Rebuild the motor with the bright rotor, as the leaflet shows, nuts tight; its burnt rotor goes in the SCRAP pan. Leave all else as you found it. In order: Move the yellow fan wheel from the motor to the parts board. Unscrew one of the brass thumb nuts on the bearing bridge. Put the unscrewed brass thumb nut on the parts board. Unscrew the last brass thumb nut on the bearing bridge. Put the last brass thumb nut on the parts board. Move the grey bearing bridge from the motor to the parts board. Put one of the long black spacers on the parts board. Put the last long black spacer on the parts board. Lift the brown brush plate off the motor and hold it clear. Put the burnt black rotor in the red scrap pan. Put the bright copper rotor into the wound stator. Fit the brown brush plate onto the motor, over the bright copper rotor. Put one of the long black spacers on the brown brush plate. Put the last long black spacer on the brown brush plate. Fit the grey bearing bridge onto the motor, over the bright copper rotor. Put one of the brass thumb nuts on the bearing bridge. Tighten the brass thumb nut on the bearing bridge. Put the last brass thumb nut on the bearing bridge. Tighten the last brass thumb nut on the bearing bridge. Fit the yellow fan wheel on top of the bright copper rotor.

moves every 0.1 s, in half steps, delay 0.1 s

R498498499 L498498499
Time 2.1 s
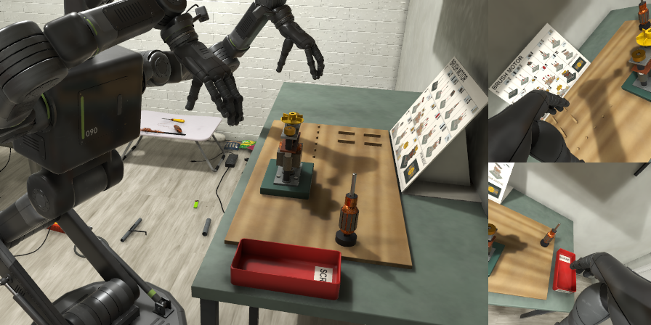C526 R486583477500600500585500448096t515488623i521606624m504606625r487607622l472604602e418547426 L540594590500600500415500552096t515512623i521394624m504394625r487393622l472396602e482599643

B500499504
B500497515
R496498499 L496496499 B500495529
B500493543
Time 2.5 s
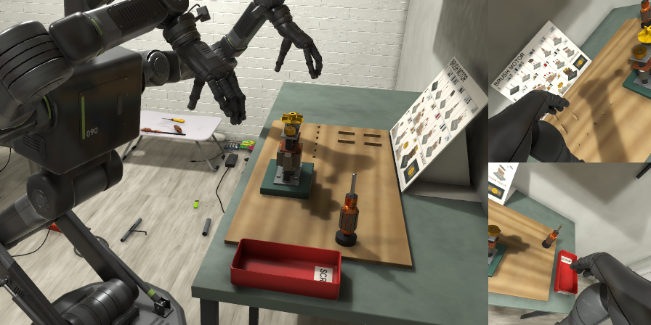C526 R487583479500600500587500450096t515488623i521606624m504606625r487607622l472604602e420547426 L538594593499600500413500550096t515512623i521394624m504394625r487393622l472396602e480599644

B500491554
B501489564
B501488569
B501487572
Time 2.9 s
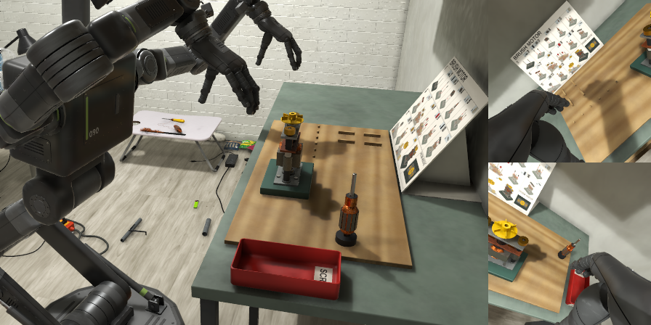C526 R494583495500600500595500469096t515488623i521606624m504606625r487607622l472604602e440547429 L521594616500600500405500531096t515512623i521394624m504394625r487393622l472396602e453599655

B500487572
B500488570
B501490563
B501491555
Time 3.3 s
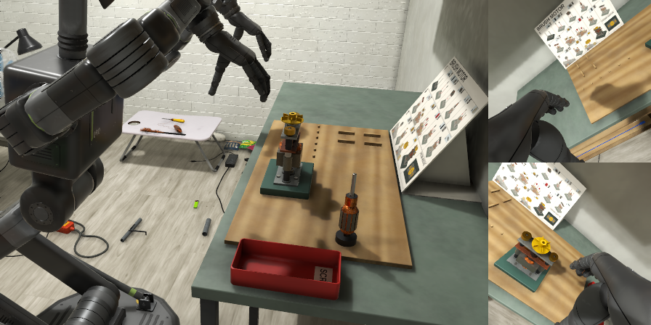C526 R498583510500600500599500487096t515488623i521606624m504606625r487607622l472604602e455547435 L502594634500600500401500513096t515512623i521394624m504394625r487393622l472396602e431599660

B500492543
B500495529
B500498514
hold
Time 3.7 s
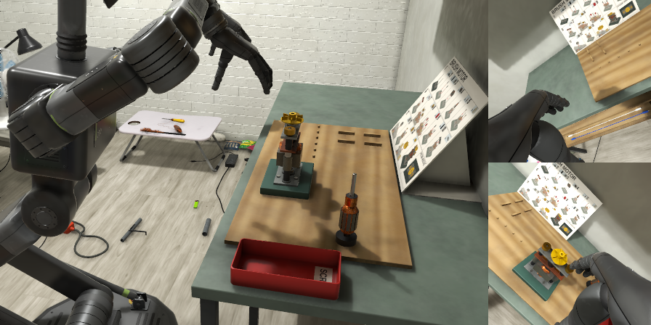C526 R499583519500600500600500499096t515488623i521606624m504606625r487607622l472604602e467547441 L488593644500600500400500501096t515512623i521394624m504394625r487393622l472396602e412600661

hold
hold
hold
hold
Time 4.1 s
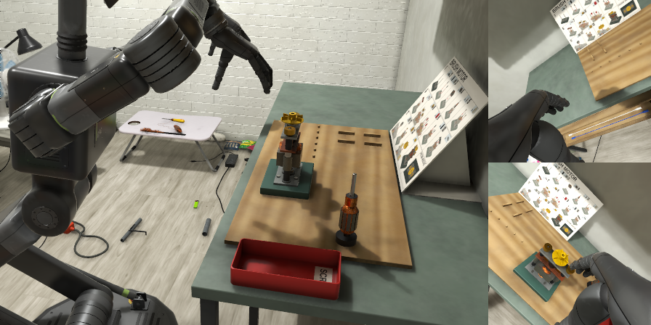C526 R499583520500600500600500499096t515488623i521606624m504606625r487607622l472604602e467547442 L488594644500600500400500501096t515512623i521394624m504394625r487393622l472396602e412599661

hold
L501500498
L505502496497500501500
L509506494494500501500e508512498
L513508492493500500500e514518497
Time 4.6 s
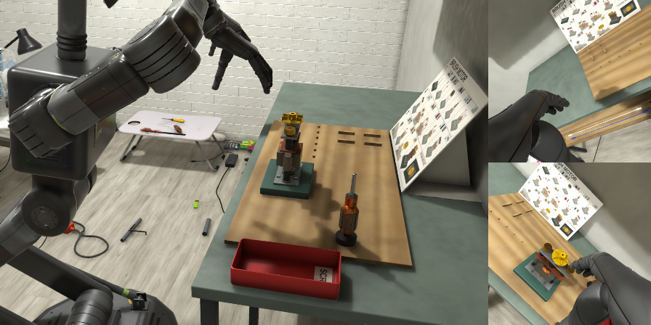C526 R499583520500600500600500499096t515488623i521606624m504606625r487607622l472604602e467547441 L489594644500600499400500501096t515512623i521394624m504394625r487393622l472396602e412599661

L518512491491502499500e518520495
L523514487488502499500e518518495
L527514482488502499500e523518494
L533516476488502499500e529518493
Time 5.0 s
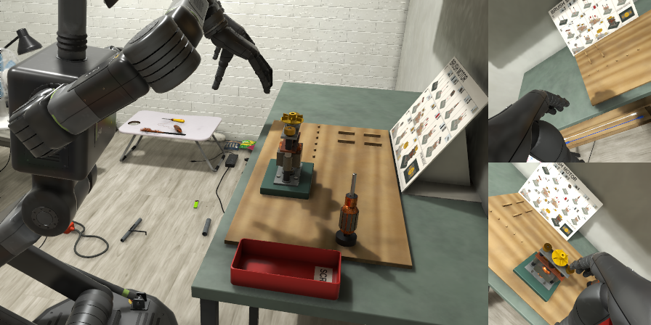C526 R499583520500600500600500499096t515488623i521606624m504606625r487607622l472604602e467547441 L493597642499600492400500502096t515512623i521394624m504394625r487393622l472396602e415602660

L539516471488504499500e536516490
L544514464487506501500e538514490
L548512458488508499500
L550508452490508500500e548508487
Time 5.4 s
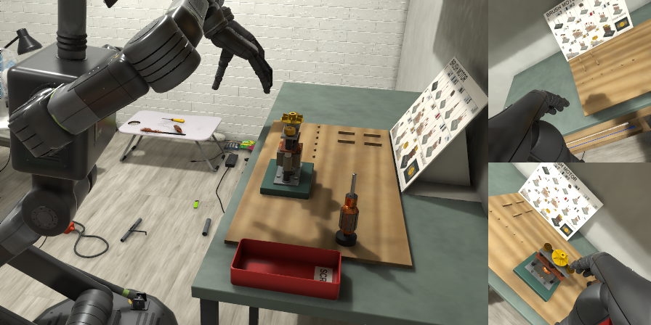C526 R499583520500600500600500499096t515488623i521606624m504606625r487607622l472604602e467547441 L501601636498599483400499505096t515512623i521394624m504394625r487393622l472396602e422605658

L552504446493508500500e551500486
L552500441493510500500e552492484
L552496438496510499500e553486483
L551490436498510499500e554478481
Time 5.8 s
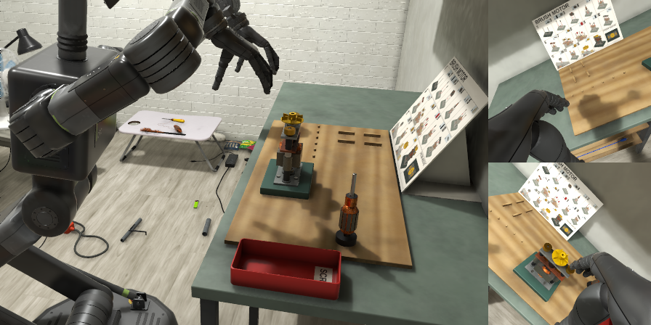C526 R499583520500600500600500499096t515488623i521606624m504606625r487607622l472604602e467547441 L512603625496597477401499512096t515512623i521394624m504394625r487393622l472396602e433606655

L549486434501508498500e552472480
L547482435504508498500e551466479
L543478437507508497500e548460479
L538476441508506498500e543458479
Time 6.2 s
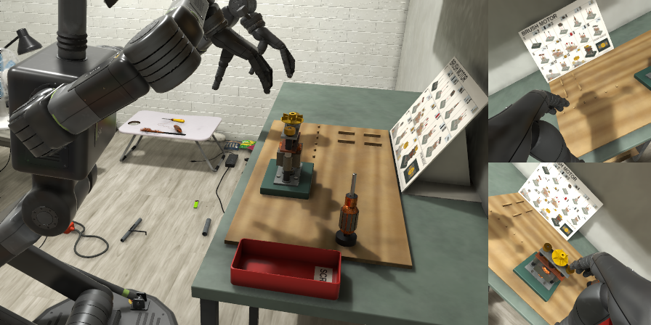C526 R499583520500600500600500499096t515488623i521606624m504606625r487607622l472604602e467547441 L523600611495597478402499519096t515512623i521394624m504394625r487393622l472396602e444600650

L533474448511504498500e539454478
L529474454512504496500e530450481
L526474462512502496500e524452482
L522474467512502496500e518454484
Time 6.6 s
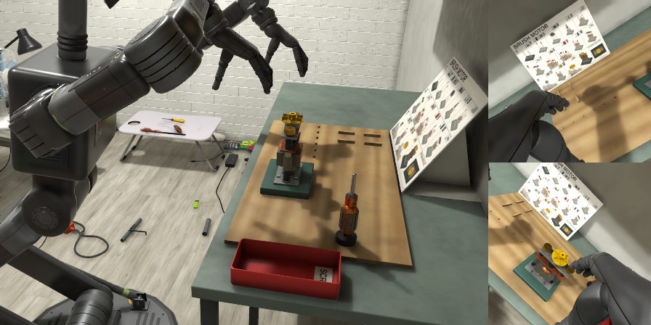C526 R499583520500600500600500499096t515488623i521606624m504606625r487607622l472604602e467547442 L531596600495599486403498523096t515512623i521394624m504394625r487393622l472396602e453590646

L518474474512500496500e516458484
L515476478511500495500e512462486
L513478485511498495500e508470488
L510480490508498496500e508470488
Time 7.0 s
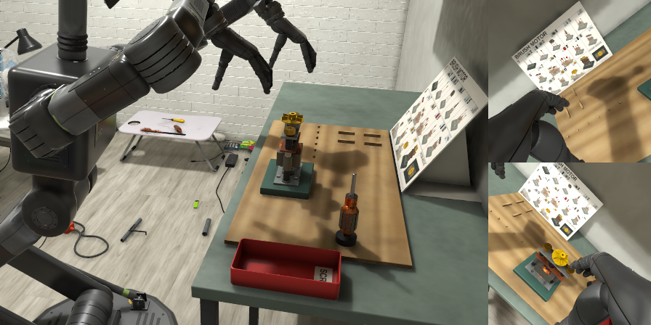C526 R499583520500600500600500499096t515488623i521606624m504606625r487607622l472604602e467547442 L535591595498600495403499523096t515512623i521394624m504394625r487393622l472396602e456581642

L506484492507500497500e502480494
L502488494504500498500e504484493
hold
hold
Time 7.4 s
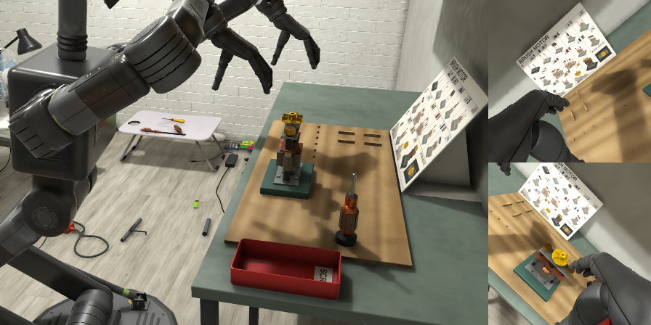C526 R499584520500600500600500499096t515488623i521606624m504606625r487607622l472604602e467547442 L537588594500600500403500523096t515512623i521394624m504394625r487393622l472396602e457576640

hold
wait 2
L497496498
L495494497
hold
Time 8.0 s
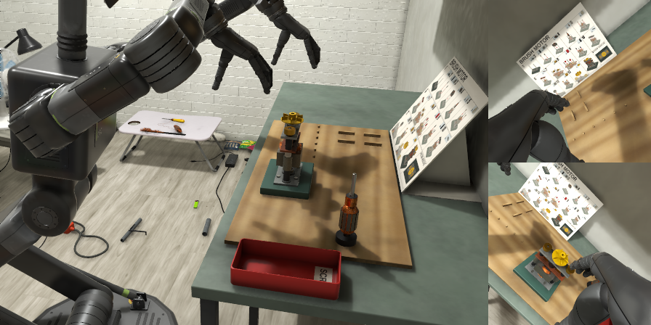C526 R499583520500600500600500499096t515488623i521606624m504606625r487607622l472604602e467547442 L537588594500600500403500522096t515512623i521394624m504394625r487393622l472396602e457575640

L498496496
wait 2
Ri499500500m500496500
Ri497500500m500476497r500484501l500495502
Ri496500500m501450480r500456492l502471507
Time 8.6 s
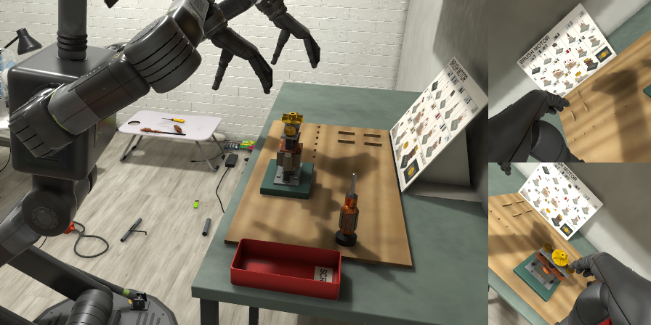C526 R499583520500600500600500499096t515488623i521606624m504605625r487607622l472604602e467547442 L537588593500600500403500522096t515512623i521394624m504394625r487393622l472396602e457575640

Ri495500500m502445456r502438465l506442491
Rm502466457r503453448l507442463
Rm501488474r502479458l505468455
Rl501493470
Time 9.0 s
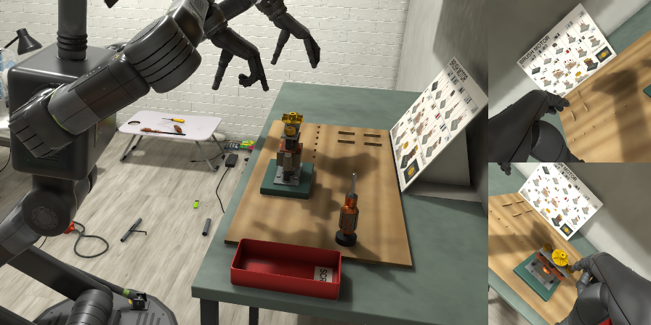C526 R499583520500600500600500499072t515488623i516605624m506546586r489543589l478546593e467547442 L537588593500600500403500522096t515512623i521394624m504394625r487393622l472396602e457575640

Rm500499495l500501487
Rr500500498
Rr500500498l500501497
Rr500500498l500500499 Li501500500r500507501l500501500
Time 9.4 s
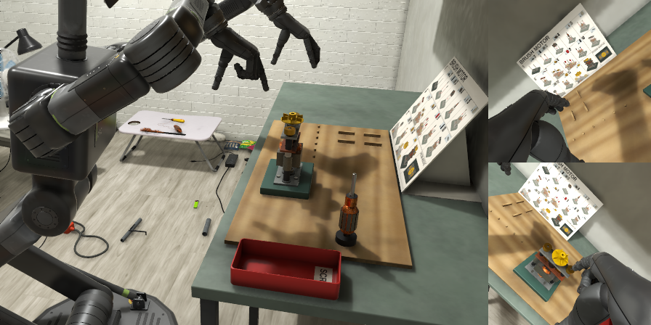C526 R499583520500600500600500499071t515488623i515605624m506544575r490539569l479539561e467547442 L537588593500600500403500522096t515512623i521394624m504394625r487393622l472396602e457575640

Rr500500498 Li502500500m501500500r500533498l502518507
Lm502500500r502561474l505549500
Rr500501499 Li502500500r502554453l507562474
Lr504530452l505543455
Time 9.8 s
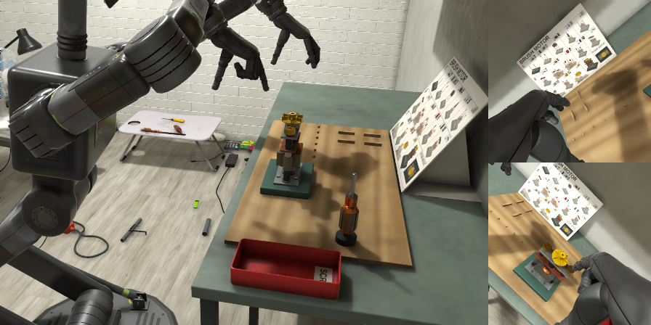C526 R499583520500600500600500499071t515488623i515605624m506544575r490539567l478539560e467547442 L537588593500600500403500522096t515512623i523395624m505394625r486431617l473418609e457575640

Lr502507473l503514462
Lr500501492l501500480
Lr500500495
Rt500502501i500494502 Lt500498500i500504501m500502500l501500496
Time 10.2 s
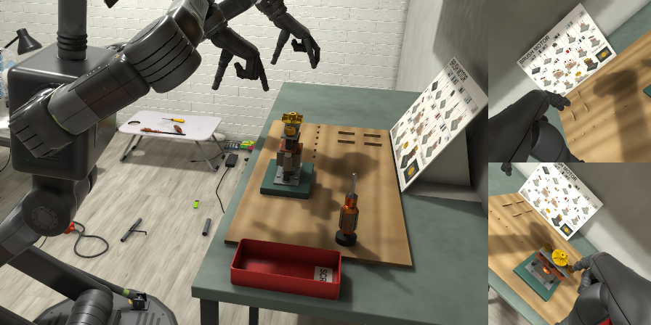C526 R499583520500600500600500499071t515488623i515605624m506544575r490540566l478539560e467547442 L537588593500600500403500522096t515512623i524395624m506394625r490460570l478461563e457575640

R507502500500502500500t500507502i500487502 Lt500493501i500510501m500507500l500500498
R521506502500504500500t500512501i500484501 Lt500488501i500514501m500512500
R543516505500508500500t500513501i500488500 Lt500485501i500512500m500512500
R562522506501512498500i500491500 Lt500487500i500511500m500512500
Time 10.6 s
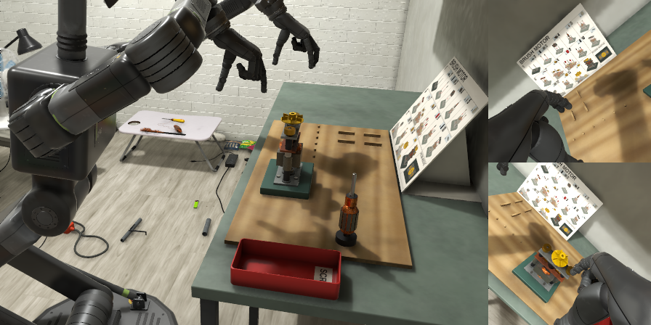C526 R501584520499600500600501497059t515494624i515592626m506544575r490540566l478539560e468547443 L537588593500600500403500522087t515505624i524405626m506401625r490460567l479461559e457575640

R578530507501516498500i500489500 Lt500488500i500511500m500512500
R585532510501516498500t500504498i500489500 Lt500486500i500511500m500512500
R581530509500516500500t500508499i500489499 Lt500487500i500511500m501512500
R573528506501516498500t500510500i500495500 Lt500490500i500505500m501511500
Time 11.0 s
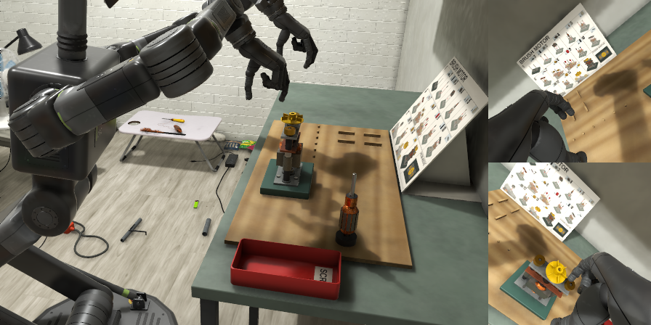C526 R520591522499600500599501486040t515505625i515578626m506544575r490540566l478539560e474553451 L537588593500600500403500522051t515486624i524421626m506418625r490460567l479461559e457575640

R554522505499512497500t500511500i500495500 Lt500498500i500505500m500505500
R535514502499508497500t500511500i500496500 Lt500498500m500504500
R517506500t500510500i500496500 Lt501492499i499507499m500505499r500499498
Rt501508499i501490498m500500499r500500499l501500499 Lt500501500i500501500m500501500r500500499
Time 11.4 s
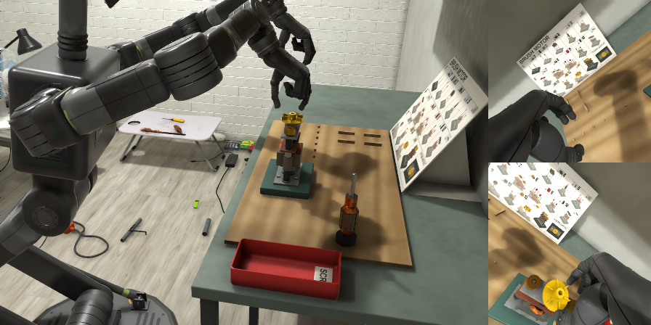C526 R530596523500600500597500478023t515519624i515571625m506543574r490540566l478539560e476556455 L537588594500600500403500522038t515480624i524427626m506427625r490460567l479461559e457575640

Rt500499500i500499500m500500499 Lt500501500
Rt499502500i499501500m501500500 Lm500499500
Rt501518495i502484495m500500499r500500499l500500499
Rt500501500i500501500m500500501r500500501l500500501
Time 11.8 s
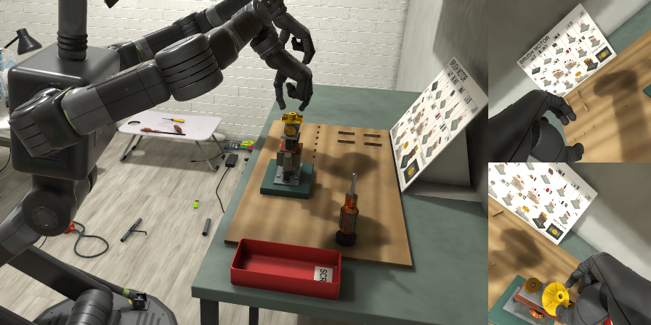C526 R531596524500600500597500478019t515522624i516568625m506543574r490540566l479539559e476556455 L537588593500600500403500522036t515479624i524428626m506427625r490460566l479461559e457575640

R497496498t500498501i499504501r500500501l500500501
R497494498
hold
R498496496t500499500
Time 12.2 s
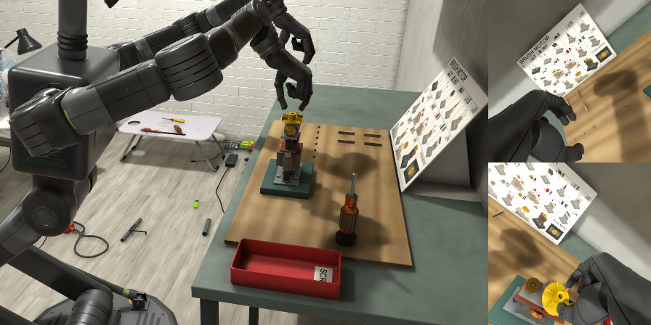C526 R531596524500600500597500478015t515525624i515568625m506543575r490540566l479539560e476555455 L537588593500600500403500522036t515479624i524428626m506428625r490460566l479461559e457575640

hold
hold
R497502501502496501500
R497506501502494501500
R498516499500494500500
